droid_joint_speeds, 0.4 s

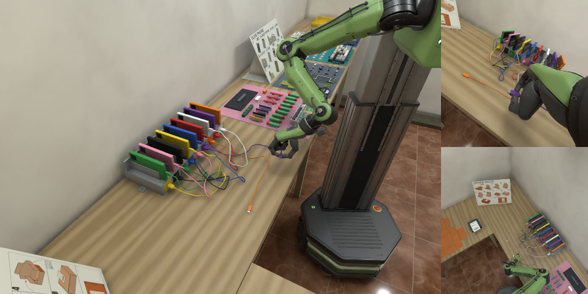R joints -41 53 120 -92 141, 228 -481 97, 21 -15 -97, -27 -96 9, 0, tips 18 37 106, 18 59 107, 6 45 63, -10 43 56. Torso joints 822. Base. Camera 1022 -647 789, -78 -5 -63, -5 100 -2

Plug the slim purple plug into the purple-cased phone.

[-0.01, 0.01, 0.00, 0.01, 0.01, 0.99, 0.000, 0.000, 0.000, 0.000, 0.000, 0.000, 0.000, 0.000, 0.000, 0.000, 0.000, 0.000, 0.000, 0.000, 0.000, -0.249]
